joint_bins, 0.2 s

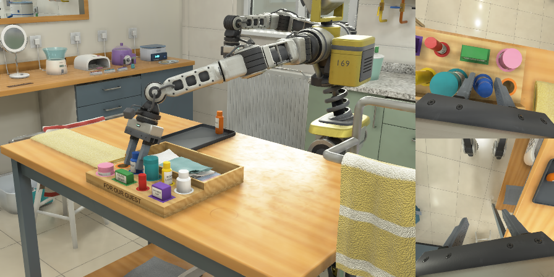R joints 100 10 -92 86 -80 90 -121, 429 25 183, 0 1 -100, -31 95 1, 75. L joints 82 92 -104 51 88 -54 -137, 264 804 58, 8 39 -92, 98 -21 0, 43. Torso joints 433. Base. Camera -644 1752 553, 54 -78 -31, -82 -57 1

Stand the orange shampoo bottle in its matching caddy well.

128 128 128 128 128 128 128 174 131 132 134 135 120 121 131 100 128 128 128 128
